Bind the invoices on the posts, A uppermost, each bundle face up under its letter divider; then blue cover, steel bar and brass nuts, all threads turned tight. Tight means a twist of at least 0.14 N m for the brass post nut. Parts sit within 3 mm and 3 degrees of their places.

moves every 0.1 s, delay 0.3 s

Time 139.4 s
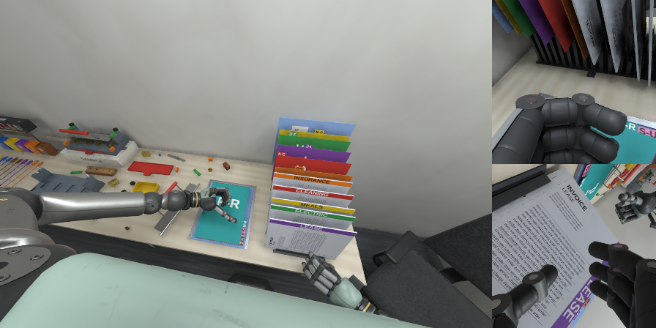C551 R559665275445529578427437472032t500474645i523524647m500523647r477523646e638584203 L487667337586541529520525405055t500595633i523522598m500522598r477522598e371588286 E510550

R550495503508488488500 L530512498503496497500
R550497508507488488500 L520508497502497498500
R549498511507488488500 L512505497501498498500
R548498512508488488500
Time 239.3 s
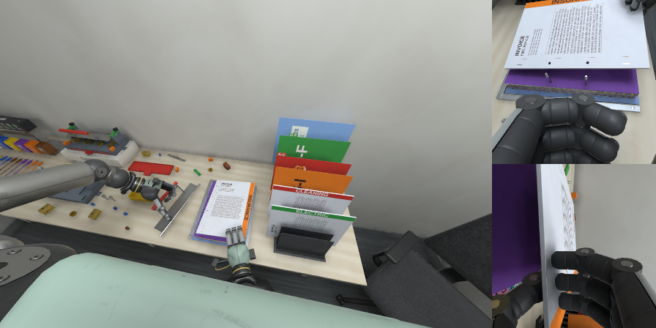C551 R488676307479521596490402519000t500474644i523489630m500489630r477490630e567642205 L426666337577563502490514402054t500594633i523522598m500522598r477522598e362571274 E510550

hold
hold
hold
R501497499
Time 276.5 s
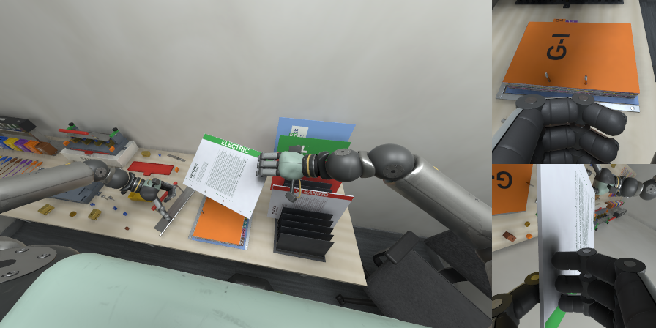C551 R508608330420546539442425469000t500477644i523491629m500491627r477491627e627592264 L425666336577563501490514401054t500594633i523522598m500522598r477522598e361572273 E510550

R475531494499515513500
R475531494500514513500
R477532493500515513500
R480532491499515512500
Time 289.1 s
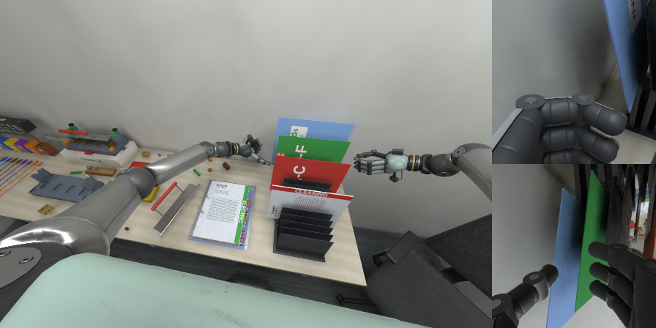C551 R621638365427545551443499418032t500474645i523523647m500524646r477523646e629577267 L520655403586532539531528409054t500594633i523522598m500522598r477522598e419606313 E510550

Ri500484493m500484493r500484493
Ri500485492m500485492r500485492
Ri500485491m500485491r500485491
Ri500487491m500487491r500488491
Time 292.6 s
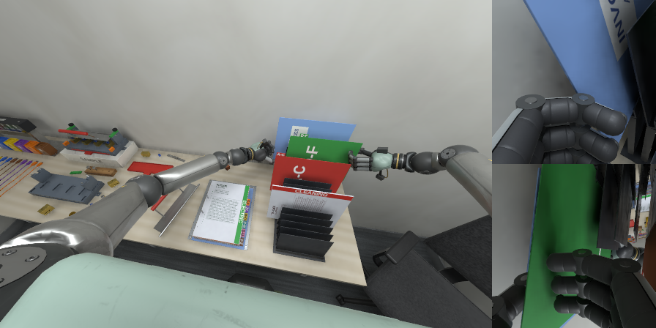C551 R609638368427545551443500418001t500469645i523487627m500487626r477487626e631582261 L534653399580530552542534416054t500594633i523522598m500522598r477522598e423611310 E510550

Rt500528486i500496497m500496498r500496498
Rt500529485i500493496m500494498r500494498 Lt500501499
R498499499i500491495m500491497r500491497
Ri500491496m500492498 Lt500500501
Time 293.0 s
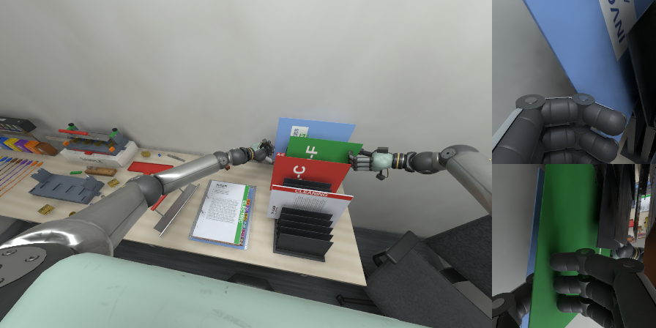C551 R609638368426545551443499418000t500479644i523489627m500489627r477489627e631582262 L534653399580530552541534416054t500594633i523522598m500522598r477522598e423611310 E510550

Lt500498503
R498499500500501500500 Lt500495504
L498499500t500494504
R499496500500500500500 L493499501t500496502
R499491501 L485499502t500499500
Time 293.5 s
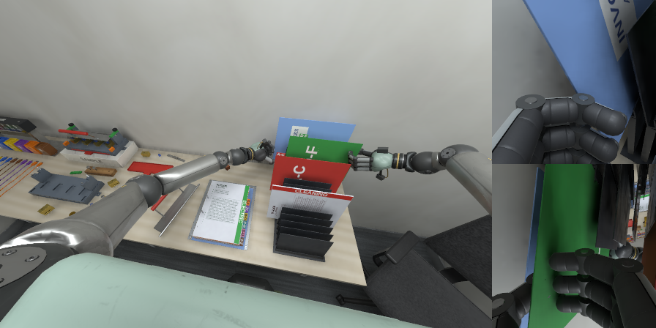C551 R609638368426545550443499418000t500478644i523489627m500488627r477488627e631582262 L534653399580530552541534416055t500595633i523522598m500522598r477522598e423611310 E510550

R499482502500499500500 L473499503t500502498
R499474502499498501500 L463498503500500500500t500504497
R500463505499498501500 L458498496499501501500e471491495
R501457507500499501500 L459499485499502502500t500503498e466490492
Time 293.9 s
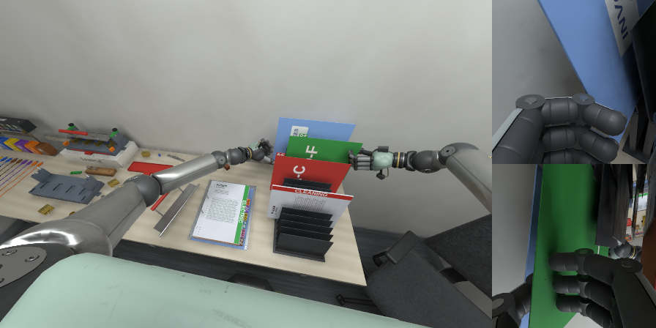C551 R609636368425545549444498417000t500478644i523488627m500488627r477488628e630581263 L531653399580530552541534416050t500590636i523522598m500522598r477522598e421611309 E510550

R501451509500500502500 L460499474498504502500e462490487
R500448509 L462500465497505502500e460489483
R501446509501501501500 L462498462497505503500
R501447509501501502500 L462499460497505503500
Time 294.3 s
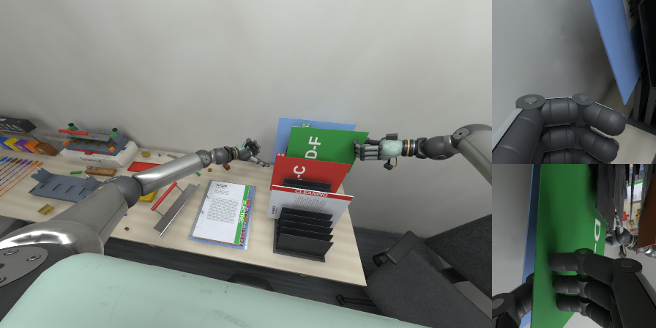C551 R609622370423544546447497415000t500477645i523488627m500488628r477488628e630572268 L515653397580532550540534415053t500593634i523522598m500522598r477522598e407608306 E510550

R500447510e491468514 L462498461497505503500
R498450509500501502500 L463499461497506503500
R489459502499502503500e502486497 L463499461497506503500
R480470495499503504500e513506482 L464499461497505503500
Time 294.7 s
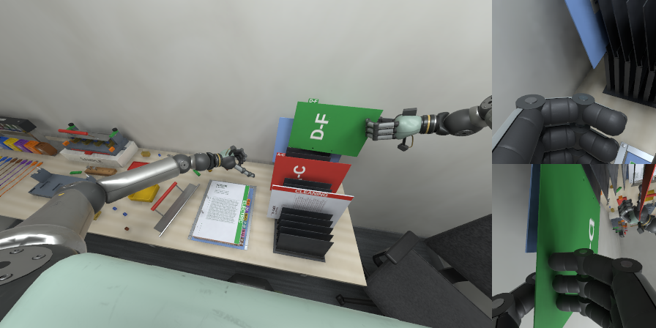C551 R611599375422542546447495415000t500477645i523488627m500488628r477488629e628560273 L498653381582538543532532411054t500594633i523522598m500522598r477522598e389602297 E510550

R474484487498504505500e519525473 L468498465498505503500
R470494483498505505500e519533467 L472499469498505503500
R466499481497506505500e516533467 L473500470498504502500
R459500479497506506500e512532469 L468499467497504502500
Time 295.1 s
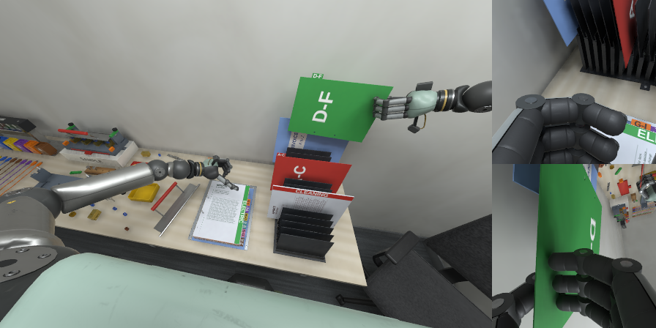C551 R607582377422540548445492417000t500477645i523488628m500488628r477488629e630554270 L482653364583544535524529407055t500594633i523522598m500522598r477522598e375592286 E510550

R453500476496507507500e509529468 L464499463497505503500
R451500473496507508500 L463499461497506503500
R450500472496507508500 L462499462497506503500
R451503474496507508500 L462502467497505504500
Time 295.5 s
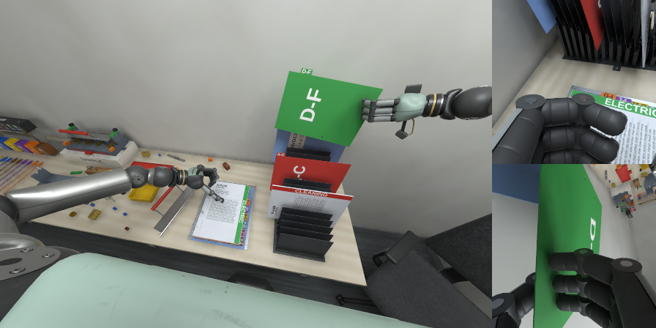C551 R591581370424537553439484423000t500477645i523488628m500488628r477488629e637568256 L469653350583548528516527405055t500594633i523522598m500522598r477522598e365582278 E510550

R453507476495507508500 L461507477497506504500
R455516479495508509500 L458513492496507504500
R457523482495509510500 L457518503495507505500
R459528483494510510500 L458520509496508505500
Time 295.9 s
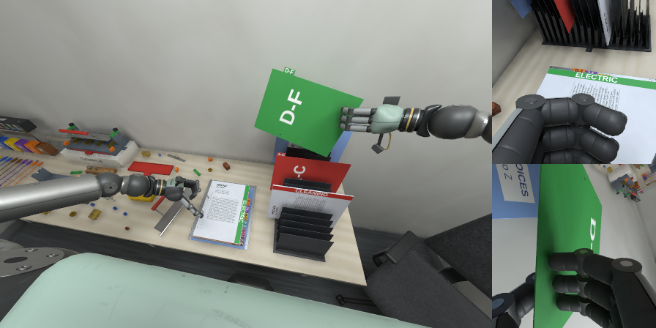C551 R571581359427533560432472432000t500477645i523488628m500488628r477488629e641576244 L453654335582554519507523403055t500594633i523522598m500522598r477522598e359568269 E510550

R460531484494510510500 L462519511496507504500
R461532484494510510500 L473513508497505503500
R460533483494510510500 L484507504498503503500
R461532483494510510500 L493503501
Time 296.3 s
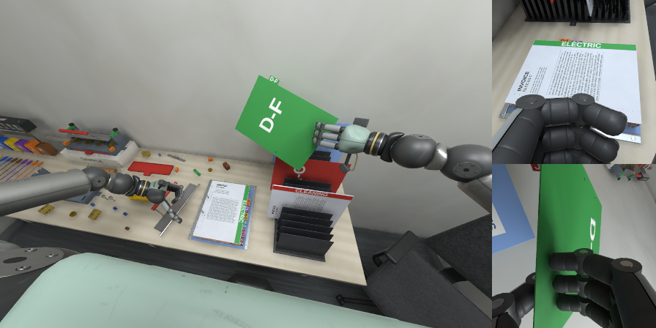C551 R551591351431528567428457445000t500477645i523488628m500488628r477488629e640583239 L434661334579560507495518402055t500594633i523522598m500522598r477522598e359568269 E510550

R461532483494510510500
R460532483494510509500e471546501
R460532484493511509500e464550497
R460532484493511510500e456553491
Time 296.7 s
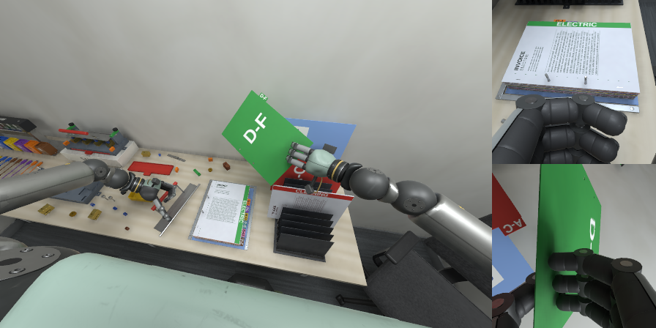C551 R534605345438525574429442461000t500477645i523488628m500488628r477488629e634597239 L425665337577563501490514401055t500594633i523522598m500522598r477522598e361572272 E510550

R460533484494511510500e448553484
R461532484495511510500e441550479
R463531483494511510500e439543475
R466533482494511510500
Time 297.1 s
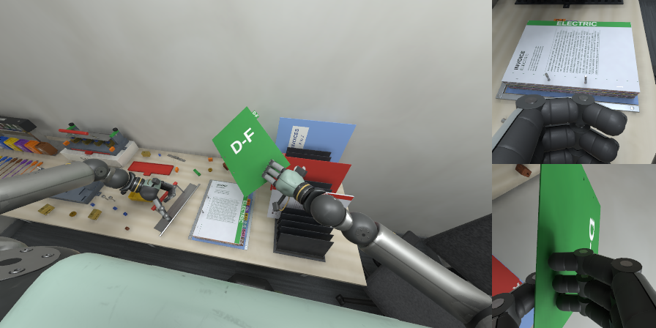C551 R516620339447525581433429479000t500477645i523488628m500488628r477488629e619619237 L425666337577563501490514401055t500594633i523522598m500522598r477522598e361572273 E510550

R471532481494511510500
R478532478494512510500
R483533475493512511500
R487532474493512511500
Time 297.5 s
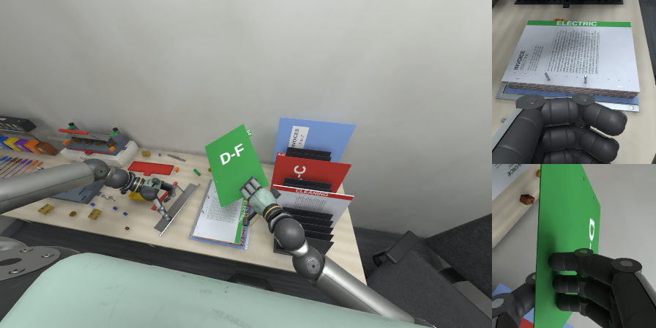C551 R500635332457526586443418496000t500477645i523488628m500488628r477488629e593638227 L425665337577563501490514401055t500594633i523522598m500522598r477522598e361572273 E510550

R487532473493512511500
R487532474493513511500
R487532475493512511500
R488532475493511511500
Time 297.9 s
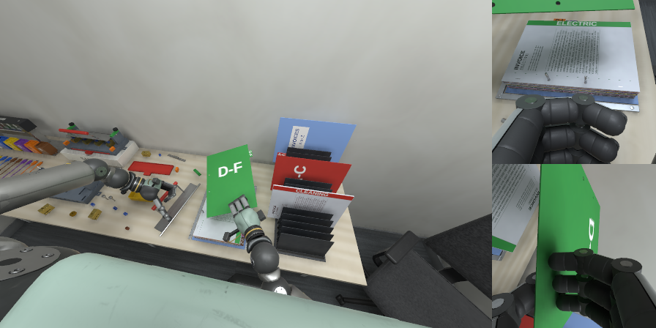C551 R492650322468530590458410514000t500477645i523488628m500488628r477488629e575643212 L426665337577563501490514401055t500594633i523522598m500522598r477522598e362572273 E510550

R490531478494510509500
R493527484496507506500
R496522490498505504500
R499514495e496500502
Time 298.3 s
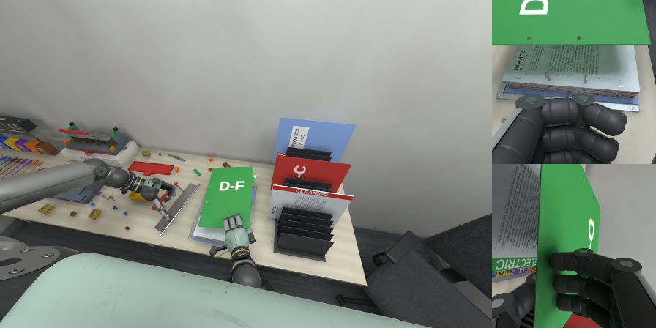C551 R486665312479535591478408531000t500477645i523488628m500488628r477488629e562642201 L426666337577563501490514401055t500594633i523522598m500522598r477522598e362573273 E510550

R501507498e501501504
R502503500
hold
hold
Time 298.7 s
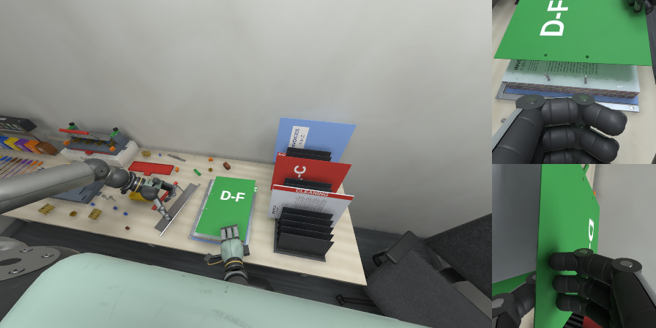C551 R484675307484538591486408536000t500477645i523488628m500488628r477488629e556641198 L426666337577563501490514401055t500594633i523522598m500522598r477522598e362573273 E510550

R500499498
hold
hold
hold
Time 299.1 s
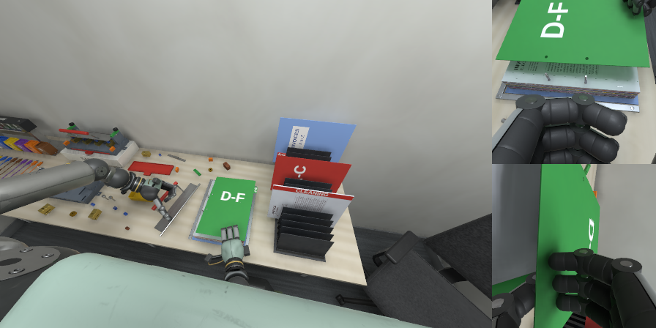C551 R484676307484538591486408536000t500477645i523488628m500488628r477488629e557641199 L426666337577563501490514401055t500594633i523522598m500522598r477522598e362573273 E510550

hold
R501499499
R503499500 L502499498
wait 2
L501499499
hold
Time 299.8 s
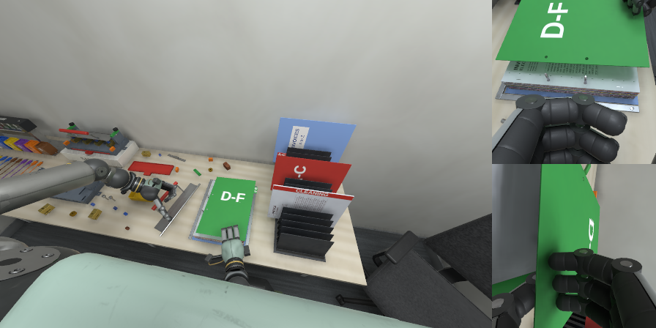C551 R484676307484538591486408536000t500477645i523488628m500488628r477488629e557641198 L426666337577563501490514401055t500594633i523522598m500522598r477522598e362573273 E510550

hold
R498501499
R495502500
R491504501500499501500
R487506502
R488505502
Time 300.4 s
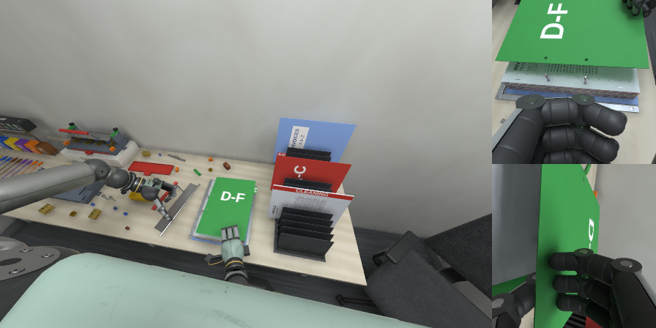C551 R483676307484538591486408536000t500477645i523488628m500488628r477488629e556641199 L426666337577563501490514401055t500594633i523522598m500522598r477522598e362573273 E510550

R492503500
R497501499
hold
hold
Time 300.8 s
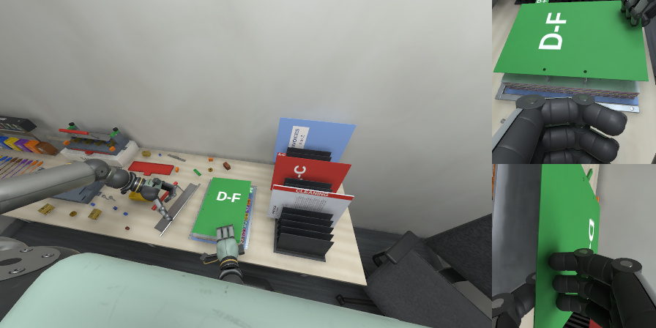C551 R479679309483538591487408536000t500477645i523488628m500488628r477488629e552642200 L426666337577563501490514401055t500594633i523522598m500522598r477522598e362573273 E510550

R501500499
R501500499501499500500
R501502499
R501503499
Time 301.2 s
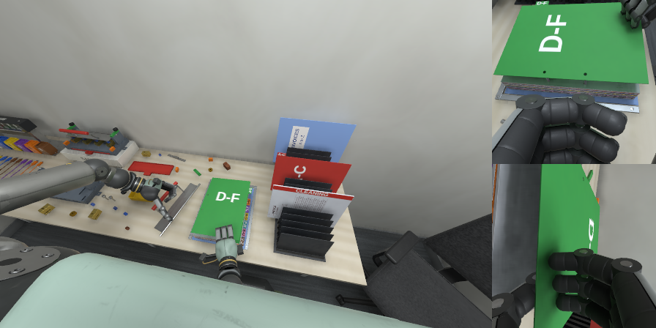C551 R478679309483538591487408536000t500477645i523488628m500488628r477488629e551642201 L426666337577563501490514401055t500594633i523522598m500522598r477522598e362573273 E510550

R501505499500500500500
R501506499
R501507499
R501508499500500500500
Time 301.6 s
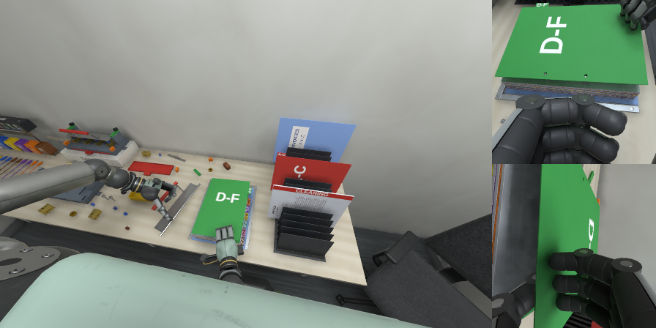C551 R478681309482538591486408536000t500477645i523488628m500488628r477488629e552642201 L426666337577563501490514401055t500594633i523522598m500522598r477522598e362573273 E510550

R501506499
R500504499499500500500
hold
R501500499
